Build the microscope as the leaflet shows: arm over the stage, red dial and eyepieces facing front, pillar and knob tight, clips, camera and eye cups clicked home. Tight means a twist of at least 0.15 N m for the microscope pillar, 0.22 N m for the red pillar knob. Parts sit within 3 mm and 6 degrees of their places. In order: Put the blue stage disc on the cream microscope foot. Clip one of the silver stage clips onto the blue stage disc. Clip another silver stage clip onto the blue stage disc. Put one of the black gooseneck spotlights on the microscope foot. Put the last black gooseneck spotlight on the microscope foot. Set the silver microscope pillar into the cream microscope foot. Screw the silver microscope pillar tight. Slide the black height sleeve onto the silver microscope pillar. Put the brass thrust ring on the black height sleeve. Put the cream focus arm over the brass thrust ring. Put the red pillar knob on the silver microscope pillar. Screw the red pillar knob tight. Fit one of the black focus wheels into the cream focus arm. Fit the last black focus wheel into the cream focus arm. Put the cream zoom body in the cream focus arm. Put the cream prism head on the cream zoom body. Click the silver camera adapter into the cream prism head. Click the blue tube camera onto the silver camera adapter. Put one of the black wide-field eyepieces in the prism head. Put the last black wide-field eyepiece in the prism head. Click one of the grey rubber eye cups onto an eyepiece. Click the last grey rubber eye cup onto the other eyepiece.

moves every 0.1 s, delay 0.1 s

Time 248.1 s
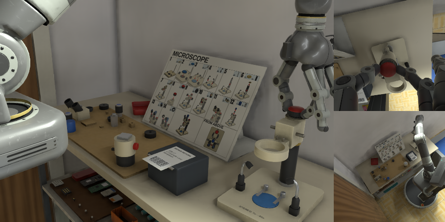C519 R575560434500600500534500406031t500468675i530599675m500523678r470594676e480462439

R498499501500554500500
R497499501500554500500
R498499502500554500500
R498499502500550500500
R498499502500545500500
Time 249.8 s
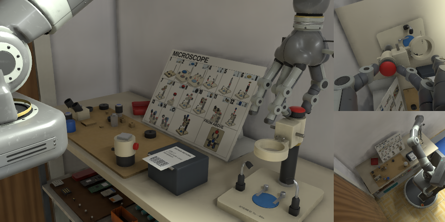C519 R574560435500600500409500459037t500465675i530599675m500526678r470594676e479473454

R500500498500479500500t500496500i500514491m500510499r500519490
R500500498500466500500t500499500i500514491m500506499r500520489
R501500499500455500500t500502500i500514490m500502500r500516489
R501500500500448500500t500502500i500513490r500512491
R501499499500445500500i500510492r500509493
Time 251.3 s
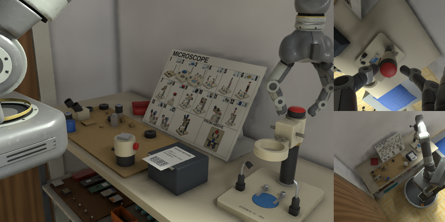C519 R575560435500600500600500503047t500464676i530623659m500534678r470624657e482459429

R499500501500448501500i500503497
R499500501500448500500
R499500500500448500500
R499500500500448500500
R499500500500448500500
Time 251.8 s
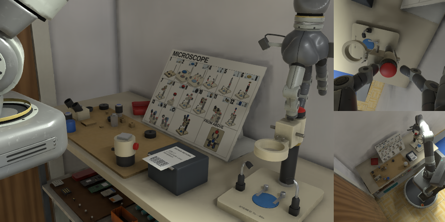C519 R575560435500600500549500587047t500464676i530622659m500534678r470625657e483457421

R499500500500448500500
R499499500500448500500
R499500500500451500500
R499500500500456500500
R499500500500469500500
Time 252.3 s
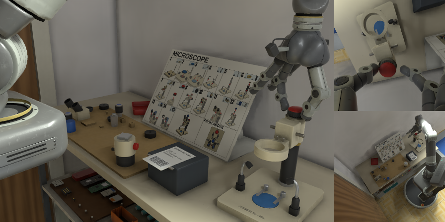C519 R574560436500600500455500589047t500464676i530622659m500534678r470625657e484456413

R500499500500487500500
hold
R500500500
hold
hold
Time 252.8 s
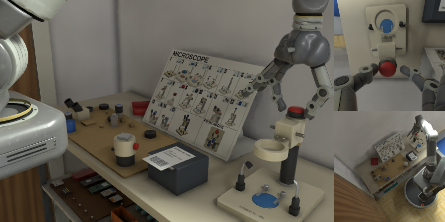C519 R574560435500600500438500579047t500464676i530622659m500534678r470625657e485456411

R500500500500501500500t500504500i500502498m500495500
hold
R500500500500502500500t500504500m500495500
Rt500499500i500503497m500495500
R499500501500502500500m500495500
R499500500500503500500m500495500
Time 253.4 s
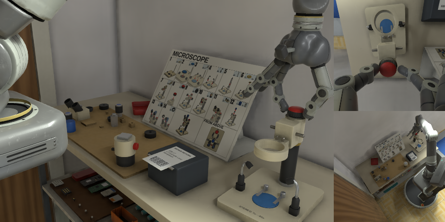C519 R574560435500600500440500580040t500466676i530621660m500529678r470625657e485456411

R500500500500505500500m500495500
R500500500500509500500m500495500
R501500500500522500500t500506499i500503497m500492497r500499501
R501500500500535500500t500518495i500500499m500475489r500494505
R501500500500544500500t500528490i500497503m500460479r500493506
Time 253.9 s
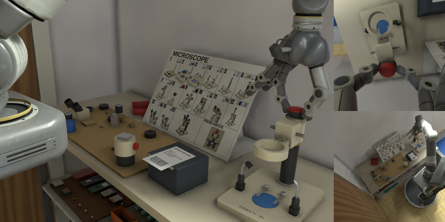C519 R574560436500600500457500590036t500465676i530621661m500524678r470625657e485456413

R501499500500550500500t500530489i500494505m500457477r500493506
R501499499500553500500t500530489i500494505m500457477r500492506
R501499499500553500500i500493505r500492506
R501499499500553500500r500492506
R500499499500553500500i500496503m500456476r500492505e497502517
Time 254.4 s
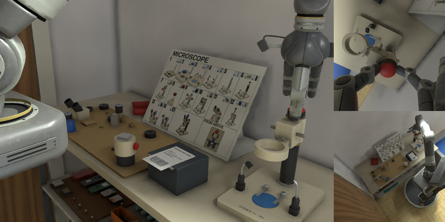C519 R575561436500600500549500587031t500468675i530612667m500522677r470614666e484457419

R500499498500553500500i500495503r500492505
R499499498500553500500
R499499498500553500500i500499501r500494503
R499499498500553500500i500497501
R498499499500553500500r500495502
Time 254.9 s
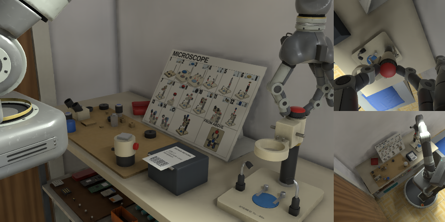C519 R576561435500600500600500503031t500469675i530606671m500522677r470604672e482459428

R498499499500553500500i500498501r500495502
R497499499500553501500i500495502r500495502
R497499499500554501500
R497499500500553500500
R497499500500548500500i500495502
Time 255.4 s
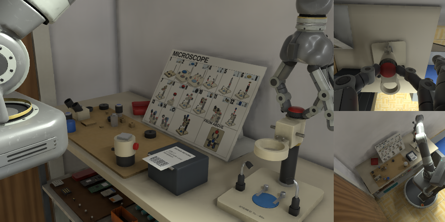C519 R575561434500600500553500415031t500469675i530600674m500522677r470596676e481462436

R497499500500535500500
R497499501500517500500
hold
hold
R497499501500507501500
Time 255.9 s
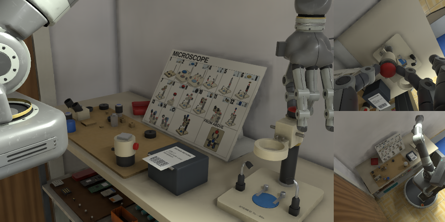C519 R575561434501600500504500400030t500469675i530595676m500522677r470595676e480464441

R497498501500515501500
R497499501500517500500
R497499501500517500500
R497498501501518500500
R498499502501518500500
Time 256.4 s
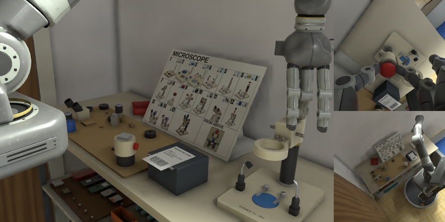C519 R575561434500600500480500402030t500469675i530595676m500522677r470595676e480465443

R498499502500518501500e499507510
R498499502500519501500
R498499502500519500500
R498499501500518500500
R498499501500518500500m500457477
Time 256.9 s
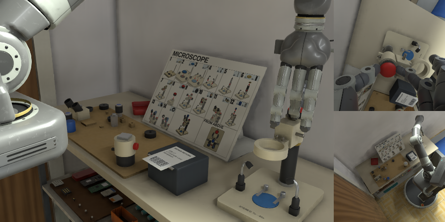C519 R574561434500600500449500414030t500469675i530595676m500522677r470595676e479468448

R499499501500518500500
R499499501501515500500
R499499501501510500500
R499499501500508500500
R500500500500498500500
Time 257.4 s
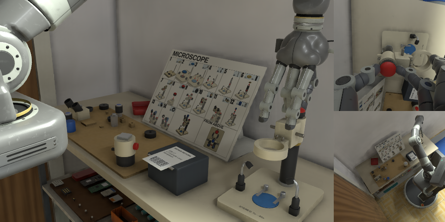C519 R574561434500600500430500429031t500469675i530595676m500523677r470595676e479469450

hold
hold
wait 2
Rt500515496m500476491
Rt500501500m500499500
Rt500499500m500501500
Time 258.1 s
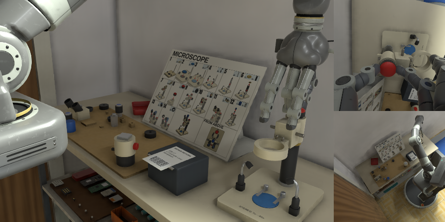C519 R574561434500600500432500427032t500468675i530595676m500523678r470595676e479469450

Rt500498500m500502500
Rt500497500m500502500
Rt500493500i500508496m500509500r500508496
Rt500493500i500516491m500511500r500516491
Rt500496500i500517491m500508500r500517490
Rt500501500i500516490m500503500r500516490
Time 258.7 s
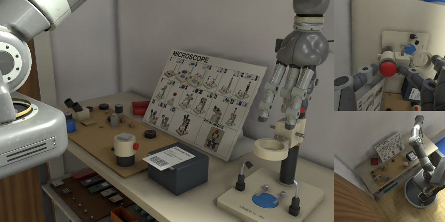C519 R574561434500600500431500428047t500462675i530602673m500532678r470602672e479469450

Ri500513490r500512491
Ri500511491r500510492
Rr500507494
Rr500505496
Ri500502498
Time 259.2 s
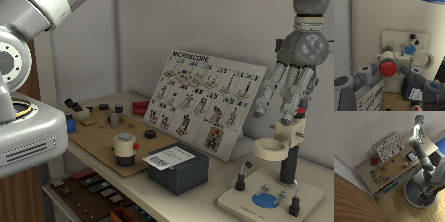C519 R574561434500600500431500428050t500462675i530623658m500535678r470622659e479469450

hold
R500492500
R499478500
R491476507500496500500
R477487520500490500500
